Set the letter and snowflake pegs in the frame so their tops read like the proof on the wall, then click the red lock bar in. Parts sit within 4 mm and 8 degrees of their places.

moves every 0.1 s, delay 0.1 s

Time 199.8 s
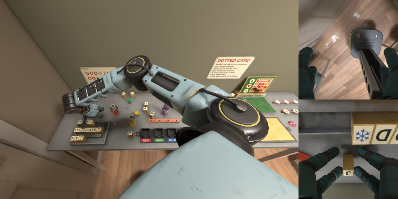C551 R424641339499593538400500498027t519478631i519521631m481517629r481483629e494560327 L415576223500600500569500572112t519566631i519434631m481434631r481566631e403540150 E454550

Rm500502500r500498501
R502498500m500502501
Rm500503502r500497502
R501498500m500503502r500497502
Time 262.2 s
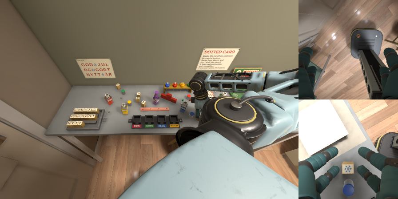C551 R575634333539590479453500412032t519476631i519524631m481524631r481476631e603548298 L414574223500600500569500572112t519566631i519434631m481434631r481566631e402539151 E454550

hold
hold
hold
Rt500505500i500495500m500494500r500505500
hold
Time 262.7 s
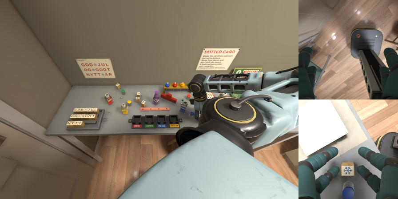C551 R575636333539590479453500412032t519476631i519524631m481524631r481476631e602548300 L414574223500600500569500572112t519566631i519434631m481434631r481566631e402539150 E454550

Rt500505500i500495500m500494500
Rt500504500i500495500r500504500
Rt500503499i500495498m500495498r500505499
Rt500505498i500491497m500490496r500509497
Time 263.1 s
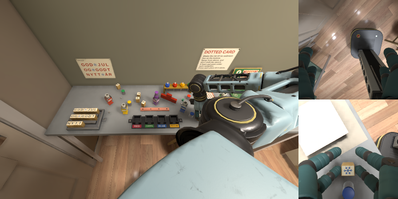C551 R575636333539590479453500412021t519482631i519519631m481518632r481480631e602548299 L414574223500600500569500572112t519566631i519434631m481434631r481566631e402539150 E454550

R500498500t500505498i500492497m500490496r500509497
R500494500
R500486499
R496472499500502500500t500496502i500506503m500500501r500502501e504498489
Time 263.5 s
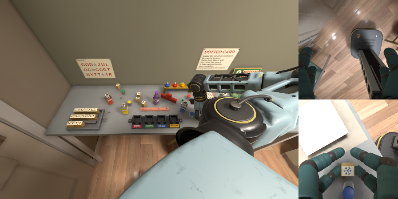C551 R575636333539590479453500412007t519487629i519511628m481517631r481481631e602548299 L414574223500600500569500572112t519566631i519434631m481434631r481566631e402539150 E454550

R489461498500505500500r500503500e503502490
R469462496500514499500
R448471493499524499500i500503501m500498500
R428484492499534499500m500497499r500504499
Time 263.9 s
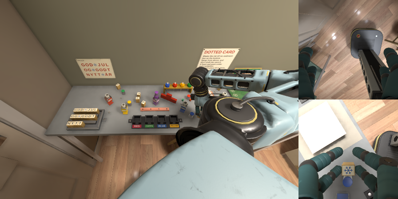C551 R572626333537590478448500414015t519484631i519515631m481519632r481481632e603548297 L414574223500600500569500572112t519566631i519434631m481434631r481566631e402539151 E454550

R415492492498539499500m500496499
R409497491498542500500r500504499
R406498491498544500500m500496499r500505499
R406499490499545500500m500495498
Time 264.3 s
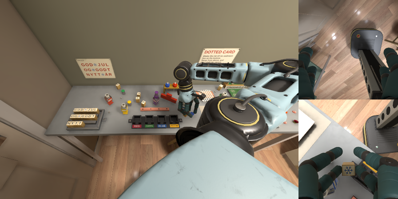C551 R548622330527589465420501440017t519483631i519516631m481519632r481482632e596552312 L414574223500600500569500572112t519566631i519434631m481434631r481566631e402539150 E454550

R405499490499545500500
R405499490499544501500m500494498
R405499491498544501500r500505498
R405499492499545501500m500494498r500506498
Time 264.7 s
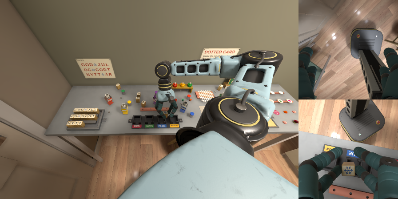C551 R518622327509589455401501483017t519483631i519517631m481518631r481482632e583554327 L414574223500600500569500572112t519566631i519434631m481434631r481566631e402539150 E454550

R406499492499545502500e454500529
R406499493499545502500m500493498r500506498
R406498493499545502500
R406498494499545502500r500507498
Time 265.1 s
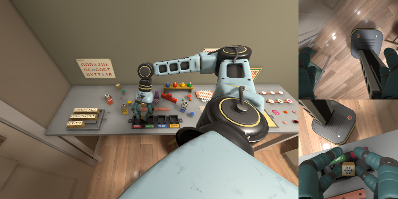C551 R488622325487589455405501530017t519483631i519517631m481518631r481482632e568555337 L414574223500600500569500572112t519566631i519434631m481434631r481566631e402539150 E454550

R406499494500545502500m500493498
R407499495500545503500m500492498
R407499495500544503500e434496509
R407499495500544503500
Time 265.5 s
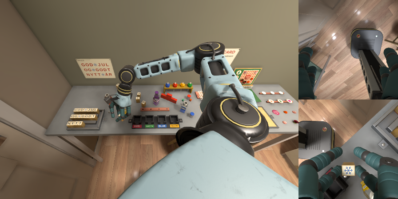C551 R458622323468589466429502571017t519483631i519517631m481518631r481482632e550555343 L415574223500600500569500572112t519566631i519434631m481434631r481566631e402539150 E454550

R408500495500544503500m500492497r500508497
R411507495500543503500m500491497
R418515495500540503500
R437520495501531503500
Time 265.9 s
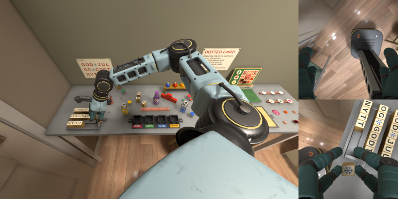C551 R429623323456588484469501595017t519483631i519517631m481518631r481482631e527553343 L415574223500600500569500572112t519566631i519434631m481434631r481566631e402539150 E454550

R458519496501522503500m500491497r500509497
R478513498
R491507499
Rm500490497
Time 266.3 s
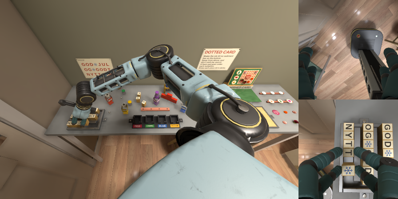C551 R413629322451587498497501600017t519483631i519517631m481518631r481482631e511556338 L415574223500600500569500572112t519566631i519434631m481434631r481566631e403539150 E454550

Rr500510497
hold
Rm500490496
hold
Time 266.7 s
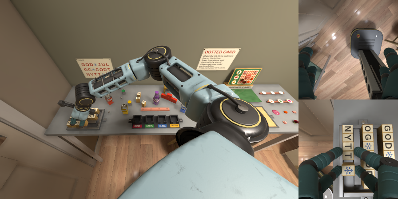C551 R412629322451587499498500600017t519483631i519517631m481518631r481482631e510557337 L415574223500600500569500572112t519566631i519434631m481434631r481566631e402539150 E454550

Rm500489496
R502499500r500511497
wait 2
R502499500r500512496
hold
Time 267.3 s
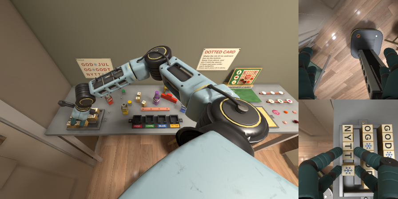C551 R412629322450587499498500600017t519483631i519517631m481517631r481482632e510557337 L415574223500600500569500572112t519566631i519434631m481434631r481566631e403539150 E454550

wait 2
R501500500m500489496
R501501500500499500500m500488496r500513495
R501505500
R501508499
R500512499500499500500r500513495
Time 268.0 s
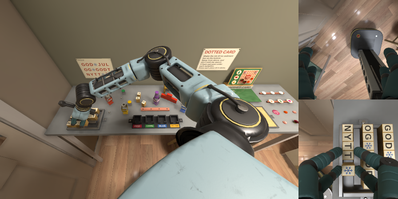C551 R412630322451587499497500600017t519483631i519517631m481517631r481483631e510557337 L415574223500600500569500572112t519566631i519434631m481434631r481566631e402539150 E454550

R500513499e495504497
R498511500
R497507500m500487496r500513495
R496504500
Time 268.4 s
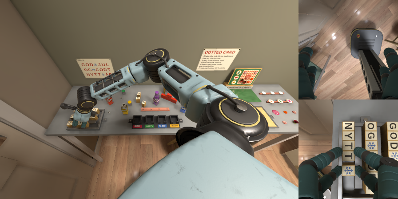C551 R411634322451587498497500600017t519483631i519517631m481518631r481483631e509559337 L415574223500600500569500572112t519566631i519434631m481434631r481566631e403539150 E454550

R497501500
hold
Rr500514495
Rm500486495
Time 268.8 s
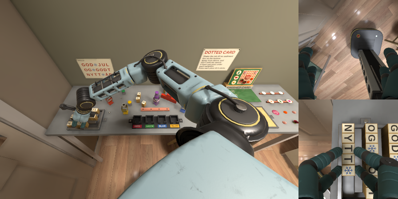C551 R410635322451587498497500600017t519483631i519517631m481518631r481483631e508560336 L415574223500600500569500572112t519566631i519434631m481434631r481566631e403539150 E454550

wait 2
Rt500493500i500507500m500494496r500506496
Rm500495496r500504496
Rt500494500m500496496r500503496
Rm500497498r500503498
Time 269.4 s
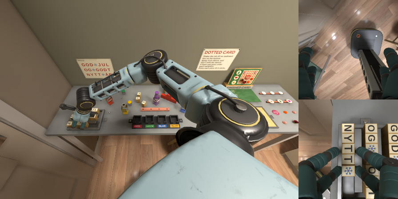C551 R410635322451587498497500600028t519478631i519522631m481518630r481482630e508560336 L415574223500600500569500572112t519566631i519434631m481434631r481566631e403539150 E454550

Rm500498499r500502499
Rm500499499r500501499
Rm500500499r500500499
Rm500501500r500499500
R501499499m500502501r500499501
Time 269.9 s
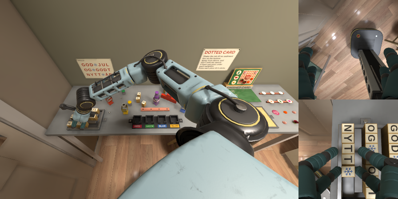C551 R410635322451587498497500600031t519476631i519523631m481519629r481481629e508560336 L415574223500600500569500572112t519566631i519434631m481434631r481566631e403539150 E454550

Rr500498502
R501498499m500503502r500497502
R501498499m500503502r500497502
R501496499m500503501
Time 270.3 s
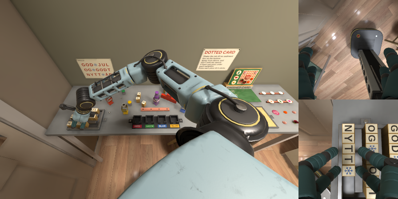C551 R410635322451587498497500600031t519476631i519523631m481521630r481478631e508560336 L415574223500600500569500572112t519566631i519434631m481434631r481566631e403539150 E454550

R501492500
R502481501500499500500r500499500
R503465504500498499500
R506457514501489495500
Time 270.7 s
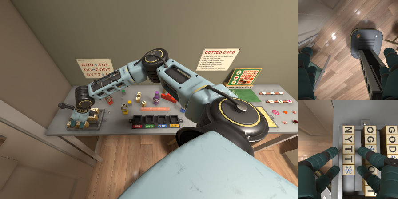C551 R410632322451587498496500600031t519476631i519523631m481524631r481476631e508559336 L415574223500600500569500572112t519566631i519434631m481434631r481566631e403539150 E454550

R512458529502476489500
R520469546505460482500
R527482558508447478500
R532493565511439476500
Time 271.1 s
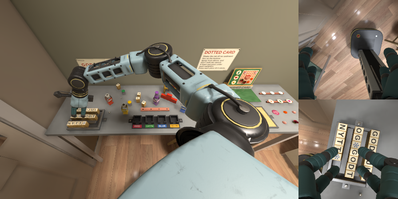C551 R414620332464593491470498595031t519476631i519523631m481524631r481476631e509554337 L415574223500600500569500572112t519566631i519434631m481434631r481566631e402539150 E454550

R536499568515436477500
R540502569520435480500
R543503570524435483500e489494493
R545505573528435488500
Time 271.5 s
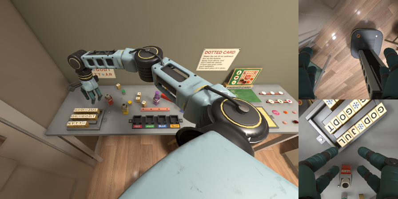C551 R425620353493600493416498554031t519476631i519523631m481524631r481476631e502555332 L415574223500600500569500572112t519566631i519434631m481434631r481566631e403539150 E454550

R547508577530435492500
R547516578530436497500
R546529577529438502500e557508525
R540535566524447505500e553511519
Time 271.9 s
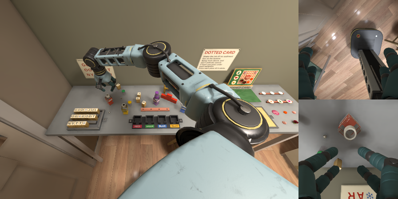C551 R439623378495598521401498486031t519476631i519524631m481524631r481476631e509553337 L415574223500600500569500572112t519566631i519434631m481434631r481566631e403539150 E454550

R530533548517462505500e537514512
R518524528510477504500
R509513513
R504506504503495501500
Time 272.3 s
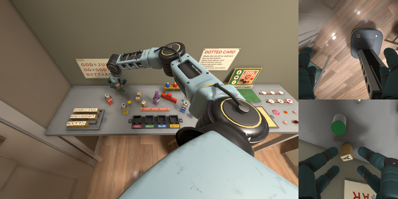C551 R447632393479592533415500447031t519476631i519524631m481524631r481476631e522556341 L415574223500600500569500572112t519566631i519434631m481434631r481566631e402539150 E454550

hold
hold
R501499500
Rt500499500i500502500m500501500r500499500
R500502499
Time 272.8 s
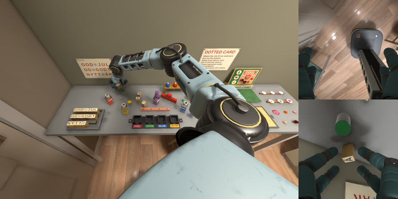C551 R447633394478591534417500445032t519476631i519524631m481524631r481476631e524557342 L415574223500600500569500572112t519566631i519434631m481434631r481566631e402539150 E454550

R501505499
R501512498
R501517499
R501518499
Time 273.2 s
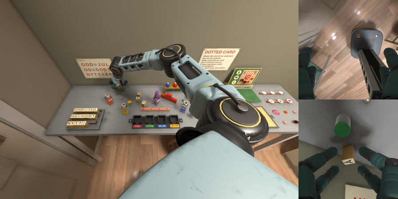C551 R447635394478591534417500445034t519475631i519525631m481525631r481475631e523557342 L415574223500600500569500572112t519566631i519434631m481434631r481566631e402539150 E454550

R501515499
hold
hold
hold
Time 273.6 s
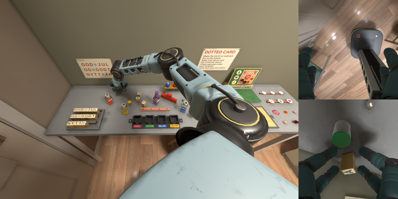C551 R447640394478591534417500445034t519475631i519525631m481525631r481475631e522560341 L415574223500600500569500572112t519566631i519434631m481434631r481566631e402539150 E454550

hold
Rt500505500i500494500m500495500r500506500
hold
Rt500506500i500494500m500495500r500506500
Rt500505500i500495500m500495500r500504500
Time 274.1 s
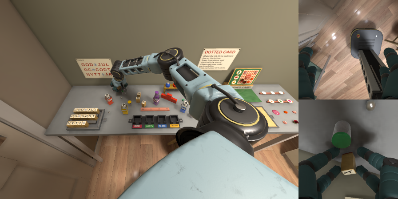C551 R447640394478591534417500445026t519479631i519521631m481521631r481480631e522560341 L415574223500600500569500572112t519566631i519434631m481434631r481566631e402539150 E454550

Rt500503499i500495499m500495499r500505499
Rt500505498i500491497m500490497r500510497
R500498499t500501500i500499500m500497500r500503500
R498493498m500497500r500502500
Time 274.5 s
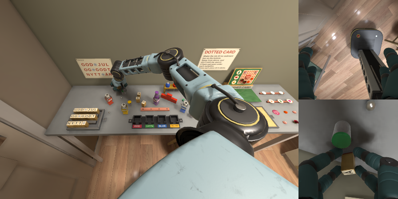C551 R447640394478591534417500445013t519485630i519514630m481519631r481482631e522560341 L415574223500600500569500572112t519566631i519434631m481434631r481566631e402539150 E454550

R492485495r500503499
R476471486500501500500m500495499
R459462477500502500500
R450474472500503500500r500504499
